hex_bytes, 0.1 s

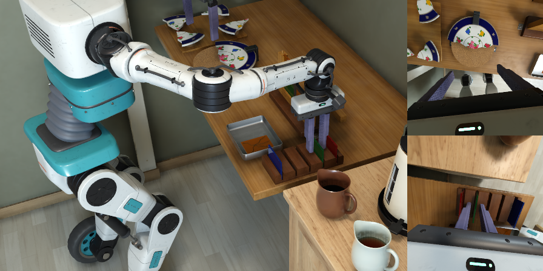R 207 1076 1259, 0 100 0, -94 0 -33, 26. L -90 948 1716, 0 100 0, 57 0 -82, 128. Base. Camera 1131, -6 63 78, 100 9 0

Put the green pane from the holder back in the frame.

80080080080080080ECC6800800800800800800000800800800
